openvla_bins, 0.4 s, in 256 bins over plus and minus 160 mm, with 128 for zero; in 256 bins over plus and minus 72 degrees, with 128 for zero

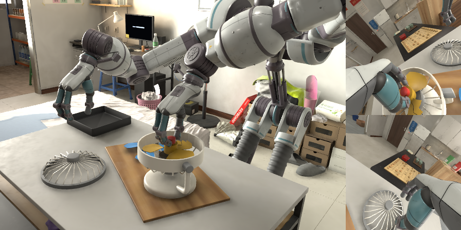R -324 -9 1079, -2 94 35, -64 26 -73, 57, tips 21 19 153, 34 96 155, 9 96 154. L -5 67 968, -1 94 35, 65 -26 71, 33, tips 22 -31 153, 34 -85 155, 9 -84 154. Camera 586, 3 -93 -36

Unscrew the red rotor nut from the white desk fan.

128 128 128 128 128 128 121 128 128 128 128 128 128 128 128 128 129 128 129 126 189 151 71 128 128 128 128 128 128 128 128 128
